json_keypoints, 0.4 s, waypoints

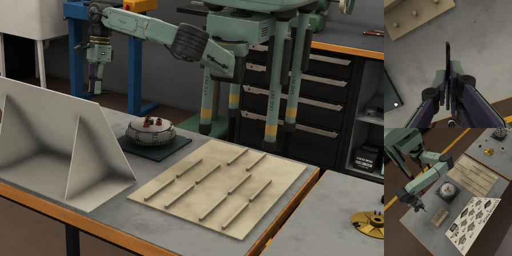R 572 -313 106, 21 7 -98, -42 -89 -16, 4. Base. Camera 1826 771 655, -80 -45 -38, -51 86 5
{"arm": {"points": [547.3, -321.6, 222.7, 577.5, -301.8, 107.6, 567.2, -323.5, 103.7]}, "base": [0.0, 0.0, 0.000]}

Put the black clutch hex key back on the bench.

{"arm": {"points": [504.8, -441.2, 183.6, 537.6, -396.0, 77.0, 539.9, -415.1, 71.4]}}
